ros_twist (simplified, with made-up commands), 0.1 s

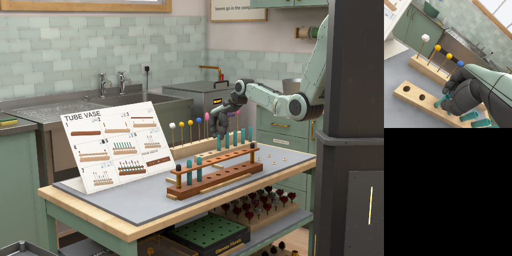R 611 368 113, 5 4 -100, 77 63 7, 14, tips 20 40 149, 30 73 150, 9 73 150, -13 48 80. Base. Camera -1382 484 592, 98 0 -22, 0 -100 -1

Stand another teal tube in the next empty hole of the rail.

twist: {linear: {x: -0.001, y: 0.001, z: -0.008}, angular: {x: 0.00, y: 0.00, z: 0.00}}
gripper: {position: 0.006}
thumb: {thumb_x: -0.004, thumb_y: -0.014, thumb_z: 0.001}
index: {index_x: 0.000, index_y: -0.019, index_z: 0.000}
middle: {middle_x: -0.005, middle_y: 0.013, middle_z: 0.001}
ring: {ring_x: 0.000, ring_y: 0.000, ring_z: 0.000}
cmd_vel: {linear: {x: 0.000, y: 0.000}, angular: {z: 0.00}}
